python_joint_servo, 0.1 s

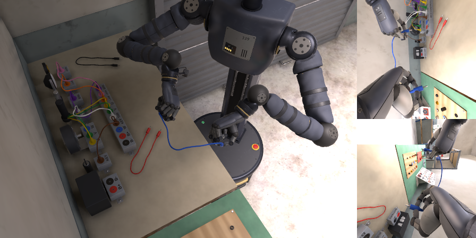R joints 52 44 -52 135 32 -79 -9, 509 -125 235, 65 -29 -70, 41 91 0, 1, tips 18 34 106, 20 56 108, 7 45 63, -10 43 56, -22 42 51. L joints 46 40 -45 135 31 -82 -15, 509 129 235, 66 29 -70, -41 91 0, 2, tips 17 -34 106, 18 -56 108, 7 -45 63, -10 -43 56, -22 -42 51. Torso joints 760. Base. Camera 1069 282 1214, -49 -29 -82, -50 86 0
right.servo_j([0.905, 0.767, -0.905, 2.349, 0.554, -1.383, -0.164])
right.gripper.move(0.001)
right.move_thumb(0.018, 0.034, 0.106)
right.move_index(0.020, 0.056, 0.108)
right.move_middle(0.007, 0.045, 0.063)
right.move_ring(-0.010, 0.043, 0.056)
right.move_little(-0.022, 0.042, 0.051)
left.servo_j([0.799, 0.707, -0.780, 2.351, 0.538, -1.434, -0.262])
left.gripper.move(0.002)
left.move_thumb(0.017, -0.034, 0.106)
left.move_index(0.018, -0.056, 0.108)
left.move_middle(0.007, -0.045, 0.063)
left.move_ring(-0.010, -0.043, 0.056)
left.move_little(-0.022, -0.042, 0.051)
torso.move(0.760)
base.move(0.000, 0.000, 0.000)

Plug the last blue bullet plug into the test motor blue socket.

right.servo_j([0.904, 0.768, -0.904, 2.351, 0.554, -1.383, -0.164])
right.gripper.move(0.000)
right.move_thumb(0.019, 0.041, 0.102)
right.move_index(0.020, 0.048, 0.103)
right.move_little(-0.021, 0.041, 0.052)
left.servo_j([0.799, 0.705, -0.781, 2.350, 0.537, -1.434, -0.261])
left.gripper.move(0.000)
left.move_thumb(0.018, -0.042, 0.103)
left.move_index(0.020, -0.049, 0.105)
left.move_ring(-0.011, -0.042, 0.056)
base.move(0.000, 0.000, -0.002)
